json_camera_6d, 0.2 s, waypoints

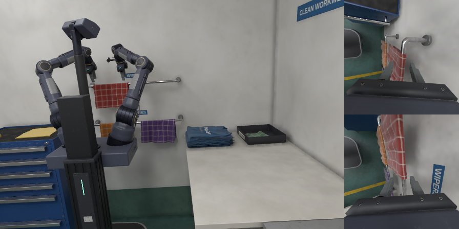R -370 -289 1762, 7 78 62, -1 -62 78, 45. L -605 -276 1770, 7 78 62, -1 -62 78, 46. Base. Camera 1420, -7 -97 -22
{"right": {"position": [-0.370, -0.289, 1.762], "rotation": [-0.997, 0.064, 0.035, -0.012, -0.622, 0.783], "gripper": 0.045}, "left": {"position": [-0.605, -0.276, 1.770], "rotation": [-0.997, 0.063, 0.041, -0.008, -0.623, 0.782], "gripper": 0.046}, "base": [0.000, 0.000, 0.000]}

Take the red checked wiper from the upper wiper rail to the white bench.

{"right": {"position": [-0.369, -0.280, 1.778], "rotation": [-0.998, 0.061, 0.034, -0.007, -0.579, 0.816], "gripper": 0.045}, "left": {"position": [-0.604, -0.267, 1.785], "rotation": [-0.998, 0.062, 0.031, -0.011, -0.580, 0.815], "gripper": 0.046}, "base": [0.000, 0.000, 0.001]}
